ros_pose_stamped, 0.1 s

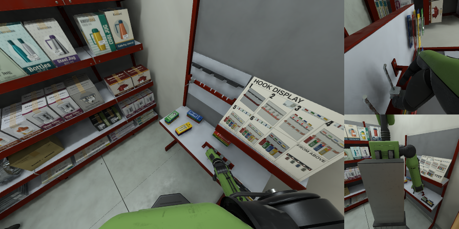R 423 -353 55, 42 -59 -69, 81 58 0, 15, tips 15 25 124, 15 68 125, 7 43 74, -10 40 66. Base. Head -6 50. Camera 127 -8 915, 63 -6 -77, -10 -99 0
pose: {position: {x: 0.4228, y: -0.3531, z: 0.0552}, orientation: {x: 0.420, y: 0.818, z: -0.180, w: 0.350}}
gripper: {position: 0.0152}
thumb: {thumb_x: 0.0153, thumb_y: 0.0254, thumb_z: 0.1241}
index: {index_x: 0.0150, index_y: 0.0682, index_z: 0.1255}
middle: {middle_x: 0.0066, middle_y: 0.0430, middle_z: 0.0738}
ring: {ring_x: -0.0101, ring_y: 0.0402, ring_z: 0.0658}
base: {forward: 0.0000, left: 0.0000, turn_left: 0.000}
head: {pan: -0.101, tilt: 0.878}

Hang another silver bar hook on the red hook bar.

pose: {position: {x: 0.4264, y: -0.3577, z: 0.0491}, orientation: {x: 0.420, y: 0.818, z: -0.181, w: 0.349}}
gripper: {position: 0.0150}
thumb: {thumb_x: 0.0154, thumb_y: 0.0251, thumb_z: 0.1241}
index: {index_x: 0.0153, index_y: 0.0678, index_z: 0.1254}
middle: {middle_x: 0.0065, middle_y: 0.0432, middle_z: 0.0740}
ring: {ring_x: -0.0102, ring_y: 0.0403, ring_z: 0.0657}
base: {forward: 0.0001, left: 0.0000, turn_left: 0.000}
